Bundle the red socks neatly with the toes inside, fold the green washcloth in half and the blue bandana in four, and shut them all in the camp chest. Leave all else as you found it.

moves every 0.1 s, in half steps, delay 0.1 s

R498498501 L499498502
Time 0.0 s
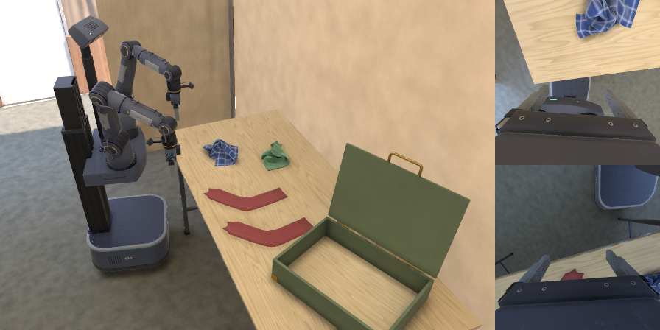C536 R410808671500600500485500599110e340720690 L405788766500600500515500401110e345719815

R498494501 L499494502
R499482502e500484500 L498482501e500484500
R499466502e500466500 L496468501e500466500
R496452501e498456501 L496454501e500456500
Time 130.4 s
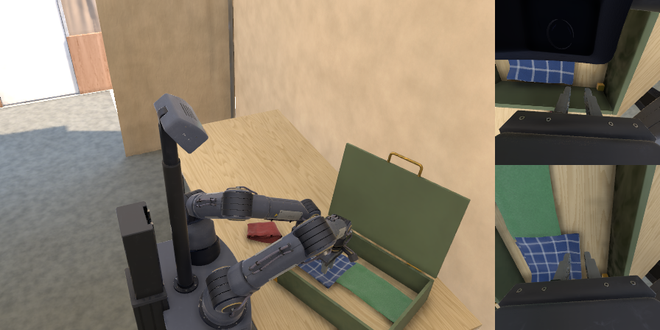C536 R570815528494600506428500430026e540714468 L546815547493600507428500430026e487722511

R529434485 L503436520
R530464477 L501462520
R519486483 L498484512
hold
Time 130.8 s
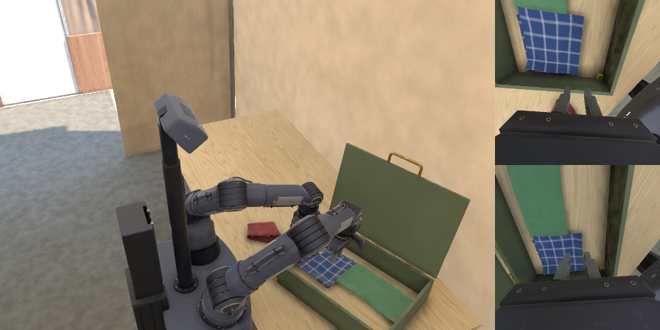C536 R576801525494600506428500430026e537710464 L547801551493600507428500430026e484717515

hold
L497500501
R499496502501500498508 L497500503500498500540
R506480506504500495500 L492502510499496497540
R517460512510500489500 L485502518499490497540
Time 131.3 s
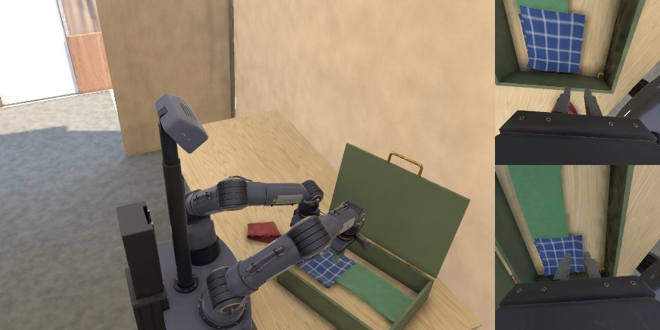C536 R577801524494600507428500430026e536710464 L547801552493600507429500430026e484716515

R527436520515500482500 L476502530499484497540
R535416526519502477500 L471504538499480497540
R542404530523502472500 L468506546499478496540
R544402531524502470500 L468506548499476496540
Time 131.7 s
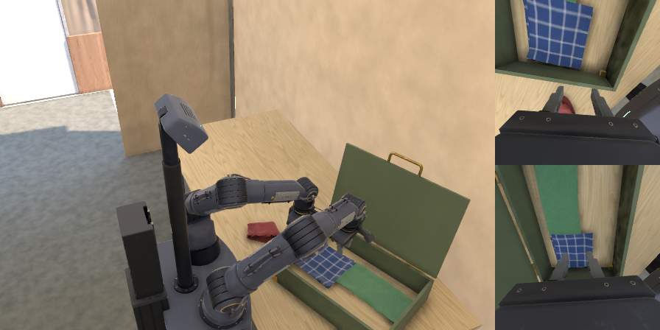C536 R582788528506598517429516432034e532707461 L543802557494600505436500423060e483715516

R546398532524502470500 L465506549499476497535
R544400531523502472500 L466506547501476498500
R544400531523502472500 L466504547501476498500
R542402530523502472500 L467504545499476497500
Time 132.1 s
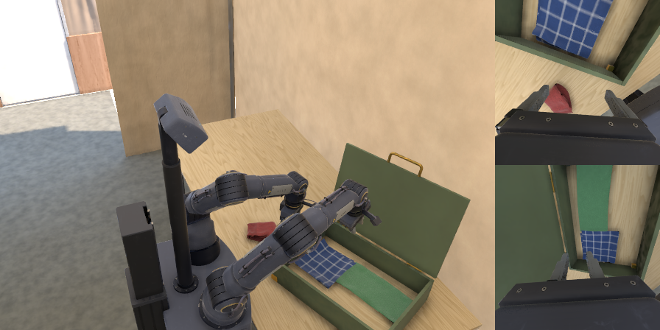C536 R593767535526591533434542438034e525703457 L536803567496600504451502413110e484713518

R546398532525502471500 L467506550499474497500
R544402531525500471500 L468506548499476497500
R546398532524502470500 L465506549499476497500
R544396531524502470500 L465506549499476497500e509488527
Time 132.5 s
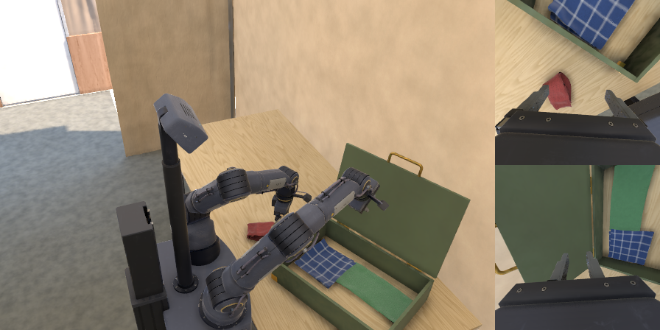C536 R602747541543577547444564447034e523701456 L530804577497600503467501406110e485712522

R544398531524502470500 L466506547499476497500
R544402531525502471500 L466508547499476497500
R550406537525502471500 L465518549499476497500
R555420543522500474500 L465532551499478497500
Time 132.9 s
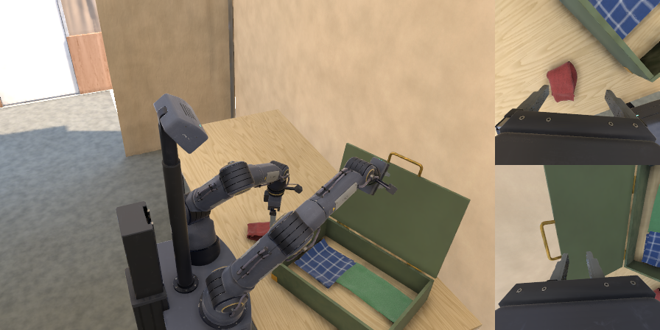C536 R612726547558557558459582461034e523701458 L523806587499600501485501401110e488710528

R557456548515500482500 L467556545498484499500
R554494551508502490500 L474574537
R542512543 L480570527500498500500
R528514529501500498500 L485552518
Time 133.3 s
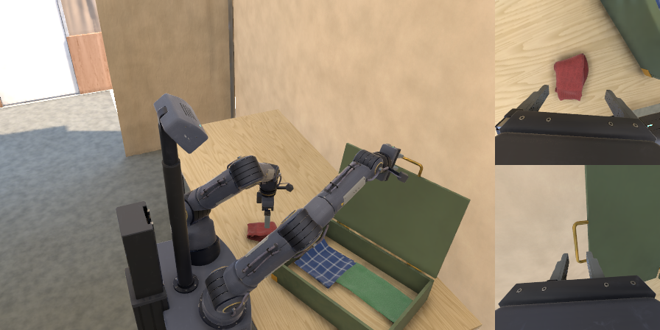C536 R624716557565542563470591471034e531706466 L516817596500600499496499400110e497712537

R510506512 L492524505
L496508501
R498498499
R498500499
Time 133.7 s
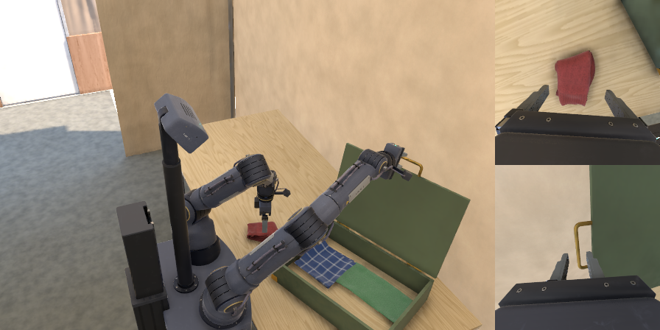C536 R628718561565541564471591471034e535708470 L515824599500600500496500400110e501714542

hold
hold
hold
L499498497
hold
